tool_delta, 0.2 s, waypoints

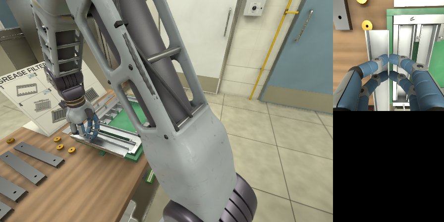R -308 447 420, -1 100 -1, 35 1 94, 0, tips 18 -5 145, 18 7 146, -18 6 146, -18 -6 145. Base. Camera 535, 0 62 79, 100 0 0

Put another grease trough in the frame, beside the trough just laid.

R502564500500499499500t500530478i500456464m500457464r500542465 B500500500
